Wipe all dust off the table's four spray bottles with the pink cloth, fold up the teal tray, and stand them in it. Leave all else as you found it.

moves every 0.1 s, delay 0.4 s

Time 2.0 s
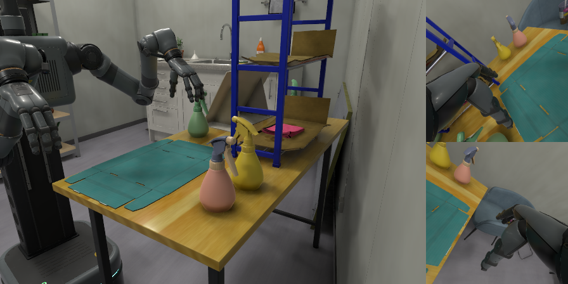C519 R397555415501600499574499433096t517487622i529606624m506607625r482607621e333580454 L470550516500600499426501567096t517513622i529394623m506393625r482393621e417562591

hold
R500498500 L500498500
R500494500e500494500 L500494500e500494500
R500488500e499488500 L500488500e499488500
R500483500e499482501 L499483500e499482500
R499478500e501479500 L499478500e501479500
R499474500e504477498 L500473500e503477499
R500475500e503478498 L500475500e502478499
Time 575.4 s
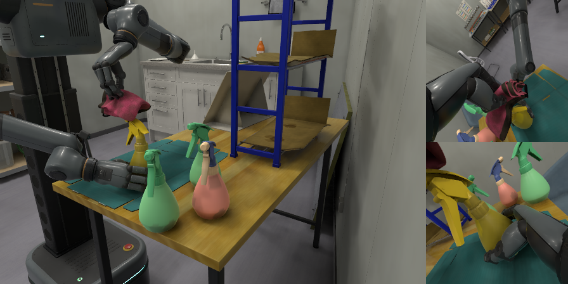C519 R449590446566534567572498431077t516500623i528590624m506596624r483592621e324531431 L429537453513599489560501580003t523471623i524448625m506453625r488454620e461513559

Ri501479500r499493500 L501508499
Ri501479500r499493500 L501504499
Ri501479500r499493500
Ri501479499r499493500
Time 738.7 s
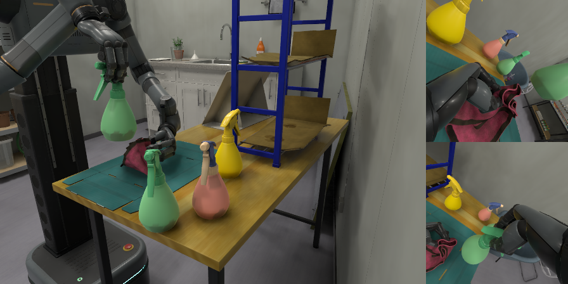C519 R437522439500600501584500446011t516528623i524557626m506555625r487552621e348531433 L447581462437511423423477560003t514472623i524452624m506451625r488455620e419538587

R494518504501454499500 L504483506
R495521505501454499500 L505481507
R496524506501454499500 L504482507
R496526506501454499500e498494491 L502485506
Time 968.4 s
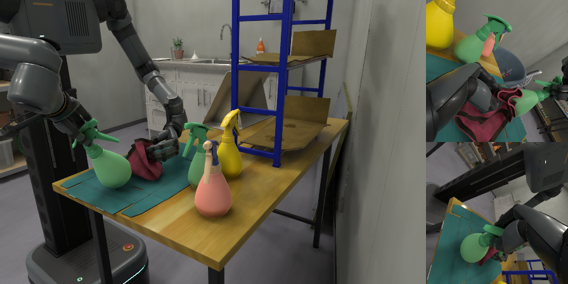C519 R418559426536584541453479586011t518531623i525559624m506557625r487554621e335492403 L448581461430516431429482568001t513470623i523454623m506452625r488455620e425537585

R501506501 L487506486t506481494i499510495m500507496
L487504486501500501500t506477493i499512495m500508496r500501499
L489504488t505484496i499509496m500506497r500499500
L490503490r500499500
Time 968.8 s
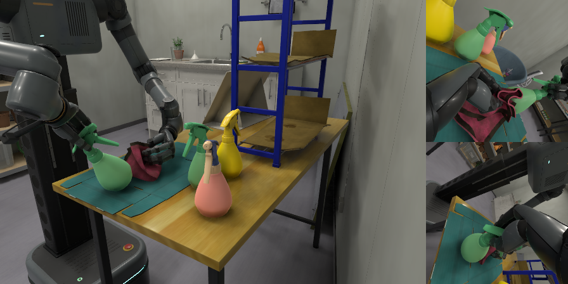C519 R417561426537584540453480586011t518531623i525559624m506557625r487554621e335493403 L444584459431516430428482567001t513470623i523454623m506452625r488455620e422538582

L493502492
L497501495
hold
hold
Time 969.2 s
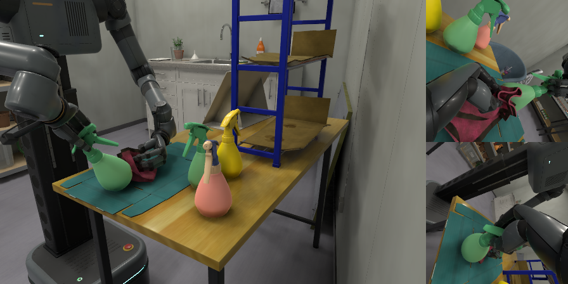C519 R417561426537584540453480586011t518531623i525559624m506557625r487553621e335493403 L438586453430516430428481567001t513470623i523454624m506451625r488455620e421540578

hold
hold
hold
hold
L502501499
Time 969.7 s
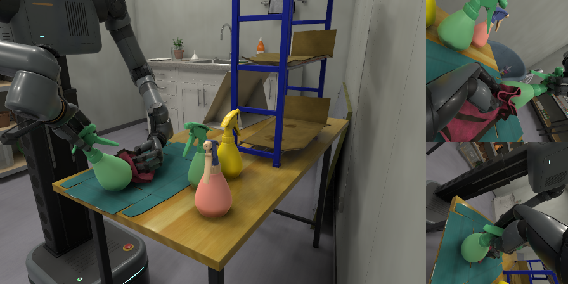C519 R417561426537584540453480586011t518531623i525559624m506557625r487553621e335493403 L437586452430516430428481567001t513470623i523454624m506451625r488455620e421540578

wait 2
L500500500
L497501501499498501500
L491502502499494503500
L494502499
L506501494501504498500t506483495m500507497
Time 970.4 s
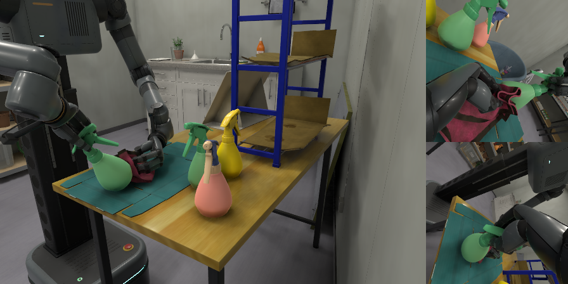C519 R417561426537584540453480586011t518531623i525559624m506557625r487553621e335493403 L437586452430516430428481567001t513470623i523454624m506451625r488455620e421540577

L515500487500510494500t506479494i499511495m500508496r500501500
L518500483500512493500t507476492i499513494m500509496
L514500480499513493500t507472490i499515493m500509495
L511499478497513493500t507469487i499517491m500510494r500502499
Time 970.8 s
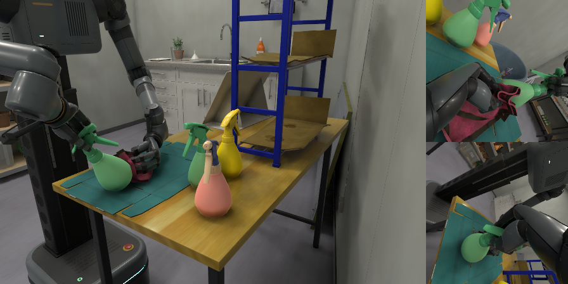C519 R417561426537584540453480586011t518531623i525559624m506557625r487553621e335493403 L435587452433514427426480564001t513470623i523454624m506452625r488454620e418541579

R501506502 L505498485498507496500t508465485i499518490m500511493
Rt500533485i498478490 L496497500501497501500
L488497511502490505500m500511494
L483499515502488507500
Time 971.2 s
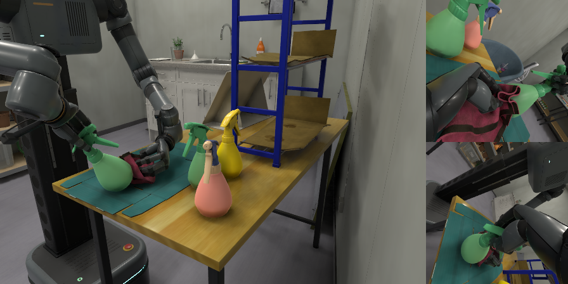C519 R417561426537584540453480586010t519531623i525561625m506556624r487551620e335493403 L442587445422522441438489578001t513471623i523455623m506453625r488456620e428539565

L481501514500487508500
Ri498480491r500495498 L480503511499487509500
L489504505499493505500t508467486
L504502497500503499500
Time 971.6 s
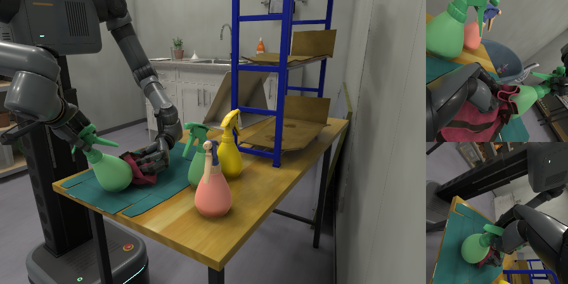C519 R417561425537584540453480586011t517531623i525560624m506557624r487553621e335493403 L441586448426520436433485573000t513470623i523454623m506452625r488457619e426539570

L515501489500510495500
L518501483500512493500
L515501480499513492500
L511500478497513493500
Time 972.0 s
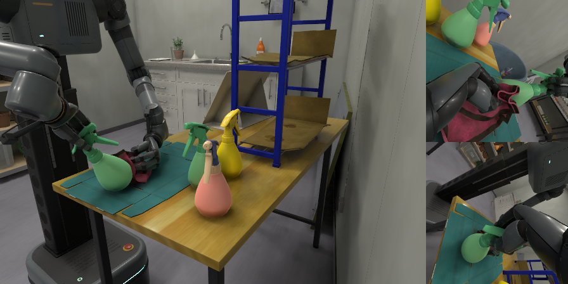C519 R417561426537584540453480586011t516531623i525559624m506557624r487554621e335493403 L436586451432515428427481565000t512470623i523454623m506452625r488457619e419541577

L505499485498507496500
L497497500501497501500
L488497511502490505500
L483499515502488507500
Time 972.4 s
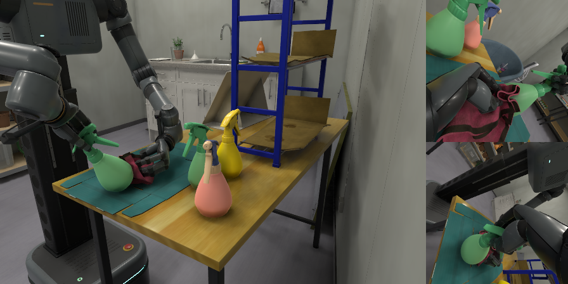C519 R418561426537584540453480586011t518531623i525560624m506556624r487552621e335493403 L442587446423521440437488577000t513470623i523454623m506452625r488457619e425540568

L481502514500487508500
L480504511499487508500
L489503505
L505500497500503499500
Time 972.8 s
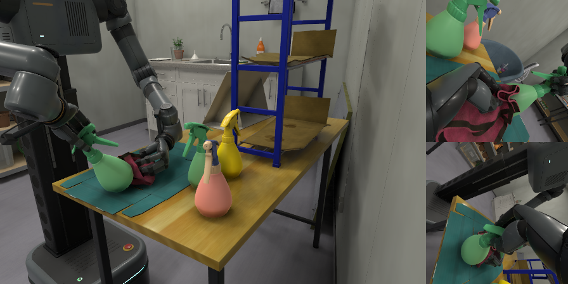C519 R417561425537584540453480586011t517532623i525560624m506557625r487554621e335493403 L439586448427519434432484571000t513470623i523454623m506452625r488457619e424540573

L516499489500510495500
L517499483500513493500t508470488i499517491m500511494
L514500480499513493500t508467485i499519490m500511493
L511500478498512493500
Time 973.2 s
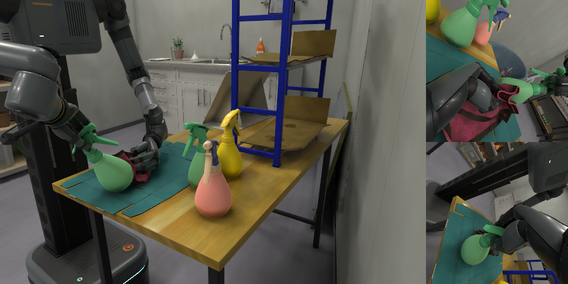C519 R417561426537584540453480586011t517532623i525560624m506557625r487554621e335493403 L436587451432515428427481565000t512470623i523454623m506452625r488457619e418541577

L506499486
Rt501531487i498476490m500487494 L498498500500498501500t508466486
L493499507501494503500
L494499505501496502500
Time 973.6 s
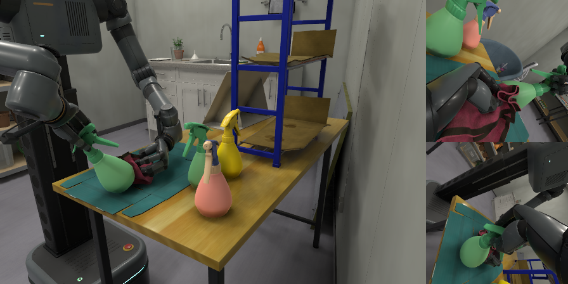C519 R418561426537584540453480586010t519532623i525561625m506557624r487551620e335493403 L442587445422522442438489578000t513471623i523455623m506453624r488457619e427539565

hold
hold
hold
hold
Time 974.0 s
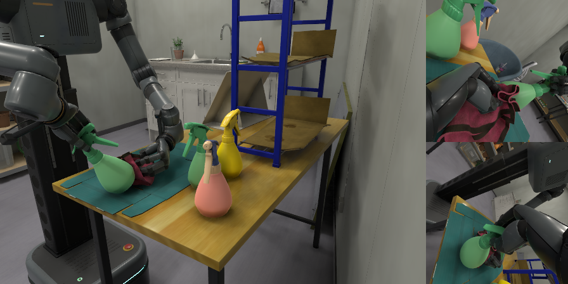C519 R417561425537584540453480586010t518532623i525560625m506557625r487553621e335493403 L441586446424521439436487576000t513470622i523455623m506452625r488457619e426540567

hold
R501501502 L502500501
R501498501501501501500 L505500503
R501498501504507504500 L507499504
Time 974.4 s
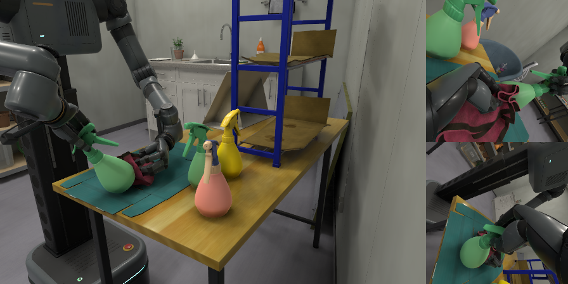C519 R417561425537584540453480586010t518532623i525560625m506557625r487553621e335493403 L441586446424521439436487576000t513470622i523455623m506452625r488457619e426540568

R500498500507514507500 L507498506t507472490i499514493m500509495r500499500
R499499500511523511500t502533486i498480491r500495497e489499500 L507498507t506479494i499510495m500507496r500498501
R499499499513530515500 L507498506t506484496i499507497m500506497
R500500498515534516500 L507498506
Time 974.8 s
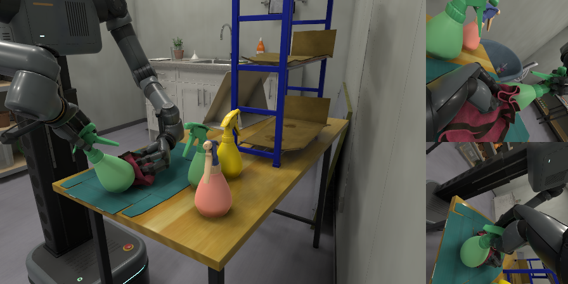C519 R418561426537584540455479587011t517531623i525559625m506557625r487553621e334493403 L442586447424521439436487576000t513470622i523455623m506452625r488457619e426540568

R500501498515534516500 L506498506500499500500
R499501499515534516500e468508508 L501500511500496502500
R499500499515534516500e463514513 L496500515500494504500
R497500500515535516500e462512515 L492501518501492505500t506482495i499509496
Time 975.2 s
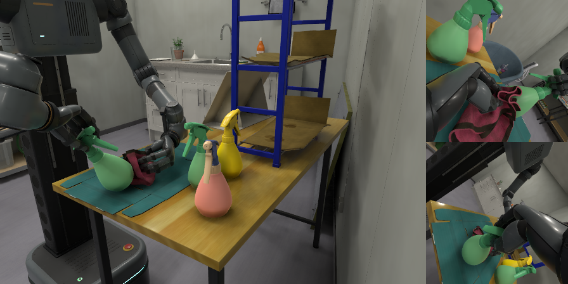C519 R418561425536584540501456590011t516531623i525559625m506557625r487553621e327493404 L446585450424521439436487576001t513471623i523454623m506452625r488455620e427539570

R498501500514533515500t504534486r500497498e466505513 L492501515501492505500t506484496i499508497
R499501499511527512500 L490502504
R500501499508519509500e483497506 L489503493
R501505500505511505500 L489504488
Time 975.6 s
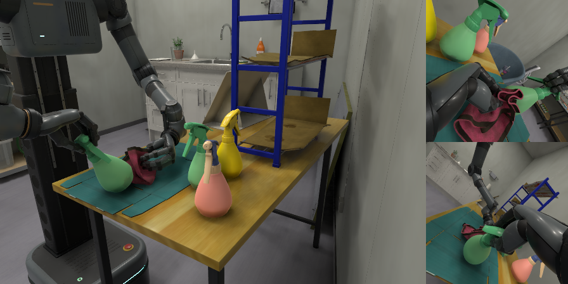C519 R418561425536584541549446569011t516530623i525559624m506557625r487553620e317496406 L446584454427518434432484571001t513471623i523454623m506452625r488455620e425539575

R501508502e497509505 L490503489
Re499508503 L491502491
R500506502 L494502494
Rt505535485r500498499 L497501496
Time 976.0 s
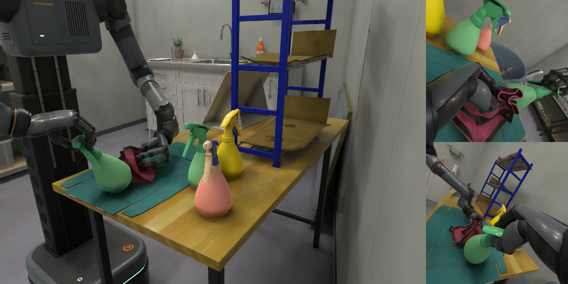C519 R417561424537584541577448536011t516530623i525558624m506557624r487553620e305496411 L441585454430516430428481567001t512471623i523455623m506452625r488455620e420540578

hold
hold
L500500500
hold
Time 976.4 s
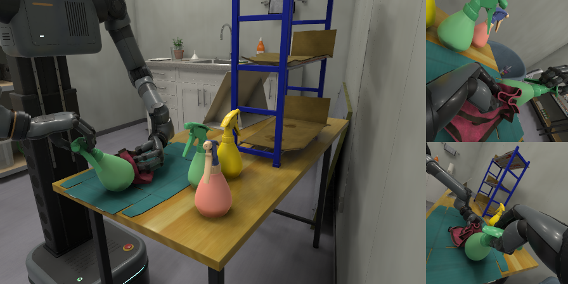C519 R417562425537583541578448536011t516530624i525558624m506556624r487553620e304498412 L438586451430516430428481567001t512471623i523455623m506452625r488455620e419541577

hold
R500505501
R500506501
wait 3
L497503501500497502500
L493507504499493504500
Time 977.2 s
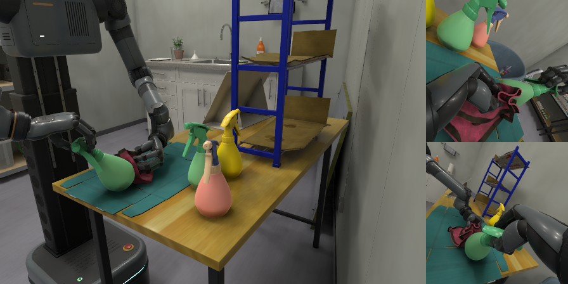C519 R417562425538583541577448535011t516530624i525558624m506556624r487553620e305498412 L438586451430516430428481567001t512471623i523455623m506452625r488455620e419541577

Rt506535485 L498506502500497502500
L510501495501505497500
L517499487500511494500t506483495
L518499483499512493500
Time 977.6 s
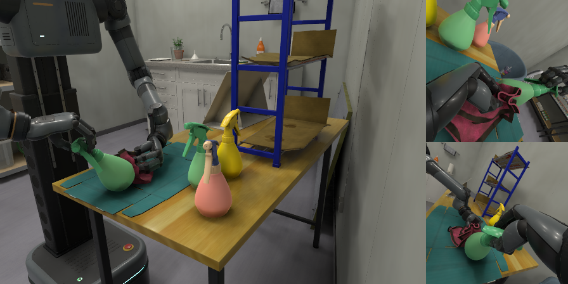C519 R417562424538583541577448535011t516530624i525558624m506556624r487553620e304498412 L436587452433514427426480564001t512471623i523455623m506452625r488455620e416541578

L514498481499512493500t506481494i499509496
Rm500489495r499500500 L511497480498512493500t506477493i499511495m500507496
Rr500499500 L502498490499505497500t507473491i499513494m500508496r500501500
L493498504501495502500t507470489i499514493m500509495r500501499
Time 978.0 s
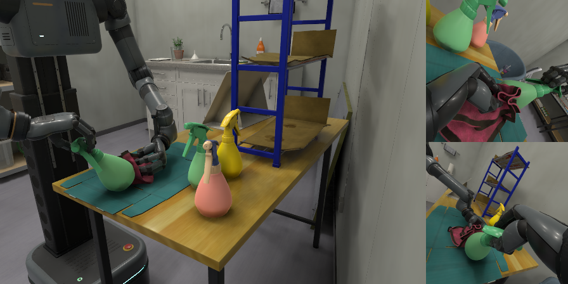C519 R418562424538583541577448535011t517530624i525558624m506556624r487552620e305498412 L441588448426519435433485573001t512471623i523455623m506452625r488455620e423541570

L486499513502489506500t508467487i499516491m500510494r500502499
L482501515502488508500t508465485i499518490
Rr500497499 L480504514500488508500
L481506511499488508500m500512494
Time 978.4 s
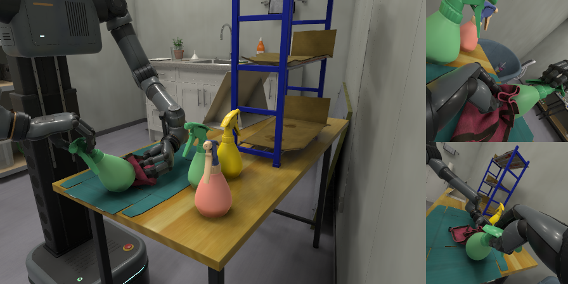C519 R418563424538583541578448535011t518529624i525558624m506555624r487552620e304498412 L443587446423522440437488577001t512471623i523455623m506452625r488456620e426540566

L492504505500494504500
L508501496500504498500
L516500488500511494500t508467486i499518490m500512493
L516499484500512493500t508469487i499517491m500511494
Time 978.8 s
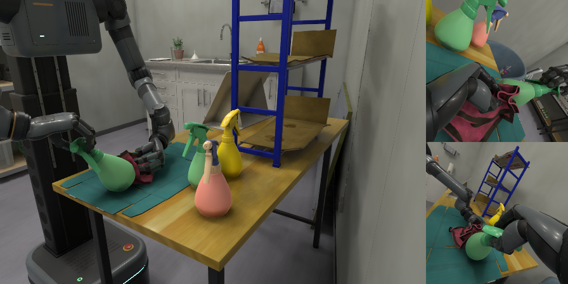C519 R417563424538583541577448536011t517530624i525558624m506556624r487551620e304498412 L436588451432514428427480565000t512470622i523454623m506451625r488457619e416542576

L514498481499512492500t508467486i499518490m500511493
L510498479497512493500
Rm500491496 L503498488498505497500t508466486
R501506503 L494498503502495503500m500511494
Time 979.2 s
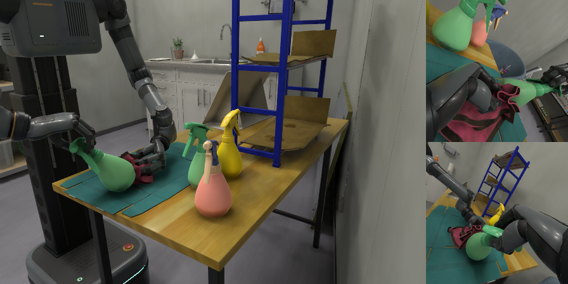C519 R418563424538583540578448535011t518530624i525559624m506555624r487550619e304498412 L441588448426519436433485573000t512470622i523454623m506452625r488457619e422541570

L486499513503489506500
Rt502536484 L482501516501488507500
L481504514500487508500
L482506511500488508500
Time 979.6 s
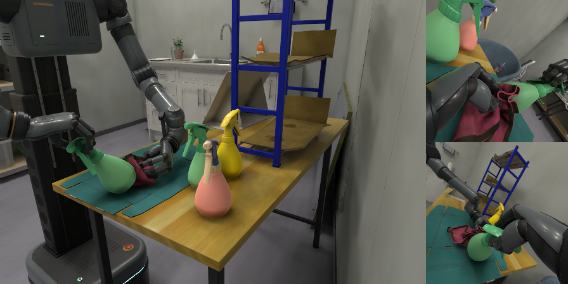C519 R418562424538583540578448535011t519529624i525559624m506555623r487549619e304498412 L443587445423522440437488577000t512470622i523454623m506452625r488457619e426540565

L493504505500495504500
L508500496500504498500t508471489i499516492m500511494r500499500
L517497489500510494500t507476491i499513493m500509495
Rr500497499 L517497484500513493500t506483495i499509496m500507497r500498501
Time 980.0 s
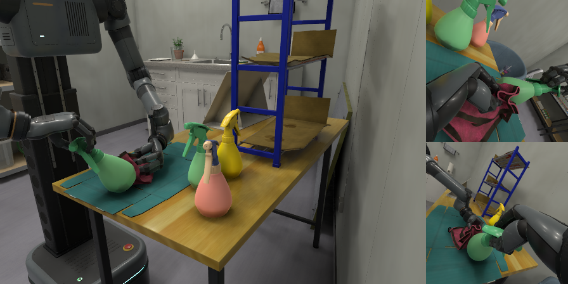C519 R417562425538583540577448535011t518530624i525559624m506556624r487550619e304498412 L436588451433515428426480565000t512469622i523454623m506451625r488457619e416542576

L514498480498513493500t506481494i499510495m500508496
Rm500491497 L510498479497512493500t507477492i499512494
L503498488499506497500t507472490i499514493m500509495r500501500
L496498502501497502500t508469488i499516492m500509495r500501499
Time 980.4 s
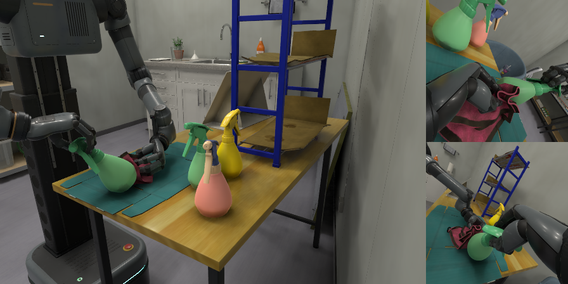C519 R418563425538583540577448535011t518530624i525559624m506556624r487550619e305498412 L439587449427518434431484571001t512470622i523454623m506452625r488456619e419541573

L492499507502494503500t508466486i499518491m500511494r500502499
L495500504501496502500t508465486
hold
hold
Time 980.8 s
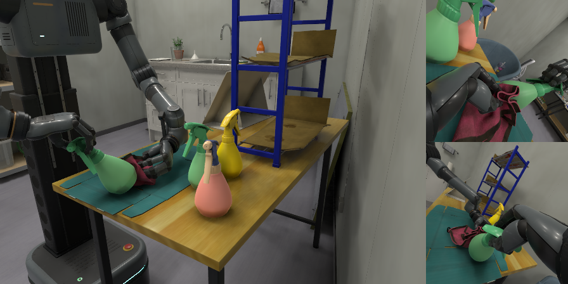C519 R418562424538583540578448535011t519530624i525559624m506555624r487549619e304498412 L443587445422522441438488578001t512471623i523455623m506453625r488456619e426540565

Rt502535485r500497499
hold
hold
R500501502 L503499502
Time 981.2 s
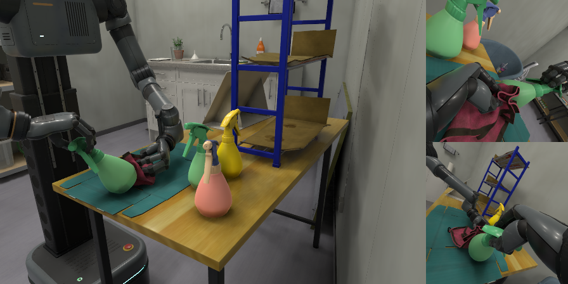C519 R418562424538583540577448535011t518530624i525559624m506556624r487550619e304498412 L442587446424521439436487575000t512470623i523455623m506452625r488457619e424540567

R500497501500499502500 L508496506
R503491503498499503500 L514492510t508469487i499516491m500510494r500499500
R506486507495499505500r500495498 L517489514t507476492i499512494m500508495r500498501
R511480513492499508500 L518487515t506483495i499508496m500506496
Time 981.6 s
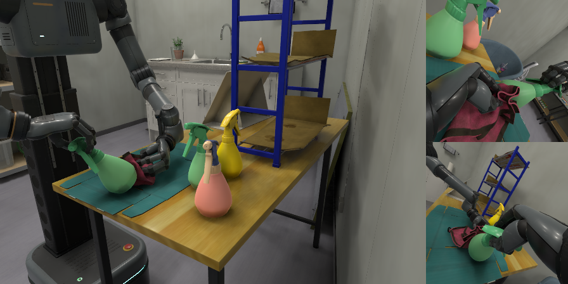C519 R417562425538583540577448535011t518530624i525559624m506556624r487550620e304498412 L442586446424521439436487575000t512470623i523455623m506452625r488457619e424540567

R515477516490500510500 L517488514t506485496i499508497m500506497r500498501
R513478513492504509500e515459486 L512491510
R508482508496509508500e510463491 L506495505
R504484505499512507500e506468495 L502497502
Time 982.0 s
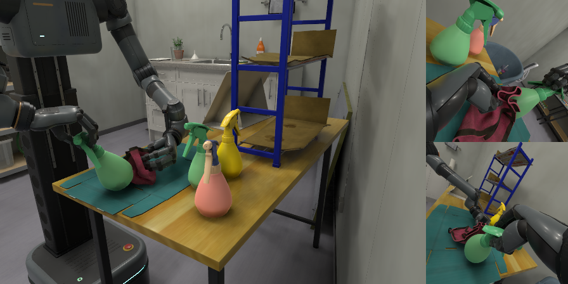C519 R419558426533587536580454538011t517530623i525559624m506556625r487551621e305494410 L448583451424521439436487575001t512470623i523454623m506452625r488456619e426539571

R504484506500512506500e503475497 L502497502
R505483507500511506500i499481492r501493496e499489500 L503498502e501500502
R506482509499512506500e495504502 L503498502e502497501
R508478510498517508500e495517503
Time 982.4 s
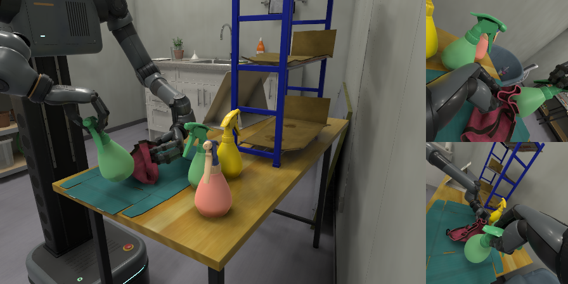C519 R424550431523594525588469535011t517530623i525559624m506556625r487551621e311478404 L452579454424521439436487575001t513471623i523454623m506452625r488455620e428538574

R510473511497522510500e500526502 L500500501
R512470511495525511500e512526498
R515464514493530512500
R517461516492535513500 L501500500
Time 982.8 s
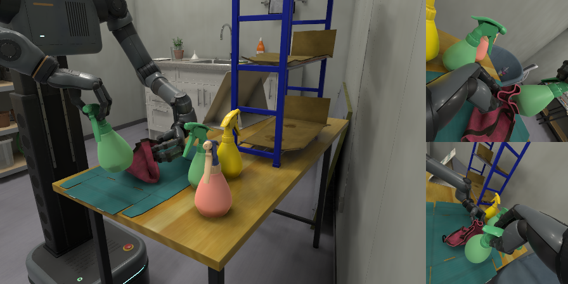C519 R426541435516597519597481515011t517530624i525559624m506556625r487551620e310474404 L453578455424521439436487575001t513471623i523454623m506452625r488455620e429537575

R514468514493537510500
R509478511494536507500
R503488506496529504500
R500496502498520502500
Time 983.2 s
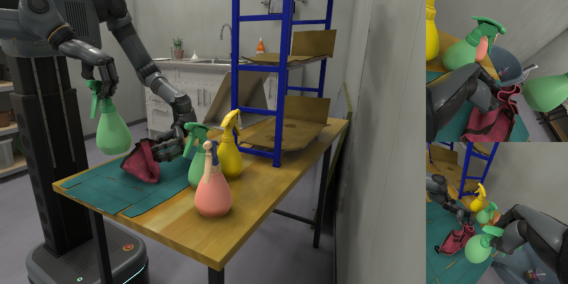C519 R431527440505600506596497472011t517530624i525559624m506556625r487551620e323485402 L453578455424521439436487575001t513471623i523454623m506452625r488455620e429538575

R499500500500510501500
R499501500500503501500
Rm500491496r501492496
hold
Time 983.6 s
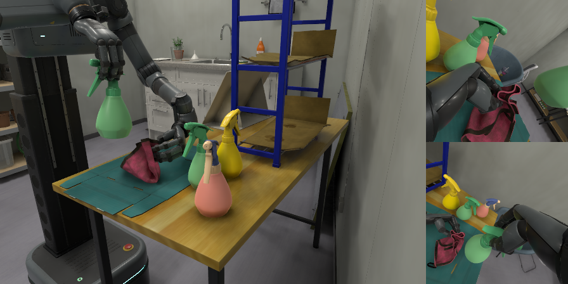C519 R433521443500600500576500434011t517530624i525559624m506556625r487551620e342490403 L453578455424521439436487575001t513471623i523454623m506452625r488455620e429538575

hold
hold
hold
L499500501
hold
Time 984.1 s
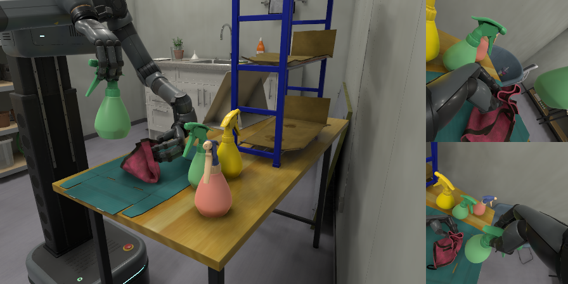C519 R433521443500600500574501432011t517530624i525559624m506556625r487551620e344491403 L453578455424521439436487575001t513471623i523454623m506452625r488455620e429538575

hold
R500499500
hold
R498500498501495498500 L499500500
R495502494503486496500e468491496 L498501502500499501500
R492505491505479494500e450490497 L496501503500498501500
R490509490505474493500t504535485i499482492r501491495e444504505 L496501503
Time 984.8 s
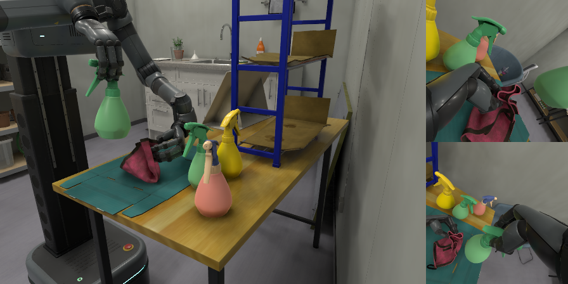C519 R433521443500600500574501433011t517530624i525559624m506556625r487551620e344491403 L453578455424521439436487575001t513471623i523454623m506452625r488455620e429538575

R489512489505472492500e443503509 L497501503500499500500
R490515488505471490500e447488509 L498501503500498501500
R490518488504469488500e454478509 L498501503
R489522488504467487500e466472507 L498501503501499501500
